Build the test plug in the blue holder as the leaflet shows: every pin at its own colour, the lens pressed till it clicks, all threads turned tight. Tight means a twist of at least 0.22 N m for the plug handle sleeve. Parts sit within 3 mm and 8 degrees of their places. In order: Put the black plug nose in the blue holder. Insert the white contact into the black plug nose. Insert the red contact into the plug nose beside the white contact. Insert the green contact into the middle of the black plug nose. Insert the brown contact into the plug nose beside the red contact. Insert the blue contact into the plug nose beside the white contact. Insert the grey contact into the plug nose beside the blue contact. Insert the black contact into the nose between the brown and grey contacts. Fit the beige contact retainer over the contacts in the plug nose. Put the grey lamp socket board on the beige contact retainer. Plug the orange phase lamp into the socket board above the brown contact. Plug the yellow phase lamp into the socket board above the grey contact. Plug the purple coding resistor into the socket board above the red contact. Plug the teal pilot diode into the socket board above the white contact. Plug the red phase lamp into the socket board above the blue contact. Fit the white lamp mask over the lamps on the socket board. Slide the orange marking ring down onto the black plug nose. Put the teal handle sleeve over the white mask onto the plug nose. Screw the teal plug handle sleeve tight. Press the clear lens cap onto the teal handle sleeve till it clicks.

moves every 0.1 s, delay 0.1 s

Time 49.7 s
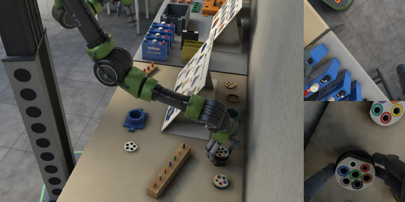C539 R567726448500600499411500455053t500464646i512535647m488535647e473644468 L470689646500600500444500583126t500575645i512426647m488426647e411653583

Rt500510497i500493498m500493498
Rt500513497i500490498m500490498
hold
R499493500t500513498i500488499m500489499
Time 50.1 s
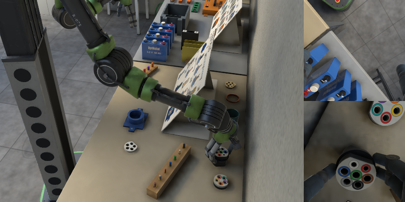C539 R567726448500600500411500455052t500466645i512535646m488535646e473644468 L470689646500600500444500583126t500575645i512426647m488426647e411653583

R498483500
R489471501501497500500
R473462502501491499500i500489498m500489498
R455458504502484499500
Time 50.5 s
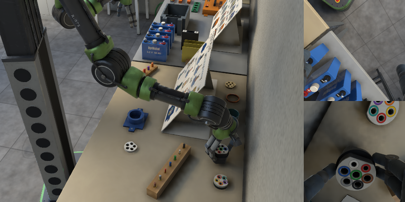C539 R565721448500600500412500453051t500466645i512535647m488535647e471645469 L470689646500600500444500583126t500575645i512426647m488426647e411653583

R440459506503479499500
R431463509503475499500
R426469513503472498500
R425477520502471498500
